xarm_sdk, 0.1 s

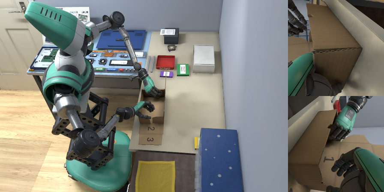R 419 -100 888, 74 -1 -67, 16 98 15, 30, tips 15 24 124, 21 69 126, 4 68 125, -14 71 122, -28 68 109. L 471 111 824, 71 -3 -71, 6 100 1, 4, tips 15 -40 123, 20 -58 125, 4 -58 125, -13 -59 121, -27 -59 109. Base. Camera 505 -1159 2170, -7 68 -73, 100 1 -9
right.set_servo_cartesian([419.5, -100.1, 888.0, 167.4, 46.5, 161.7])
right.set_gripper_position(263)
right.move_thumb(14.9, 23.7, 124.3)
right.move_index(21.2, 69.4, 125.8)
right.move_middle(3.6, 67.6, 125.0)
right.move_ring(-14.0, 70.6, 121.9)
right.move_little(-28.2, 68.4, 109.4)
left.set_servo_cartesian([470.5, 111.4, 824.0, 179.0, 45.1, 175.8])
left.set_gripper_position(33)
left.move_thumb(15.0, -39.6, 122.5)
left.move_index(20.3, -58.1, 124.9)
left.move_middle(3.6, -58.5, 125.3)
left.move_ring(-12.6, -59.2, 121.1)
left.move_little(-27.2, -59.1, 109.1)
base.move(0.0, 0.0, 0.0)

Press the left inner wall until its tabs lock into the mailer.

right.set_servo_cartesian([398.6, -106.3, 904.6, 162.5, 37.0, 156.5])
right.set_gripper_position(516)
right.move_thumb(14.9, 8.8, 124.3)
right.move_index(21.2, 84.6, 125.7)
right.move_middle(3.6, 83.1, 125.0)
right.move_ring(-12.4, 83.0, 122.0)
right.move_little(-27.2, 86.4, 108.9)
left.set_servo_cartesian([470.9, 112.4, 818.0, 178.8, 46.7, 175.6])
left.set_gripper_position(0)
left.move_thumb(18.3, -64.4, 110.6)
left.move_index(19.9, -44.3, 119.6)
left.move_middle(4.3, -48.7, 121.4)
left.move_ring(-12.3, -56.5, 120.3)
left.move_little(-27.3, -58.7, 108.9)
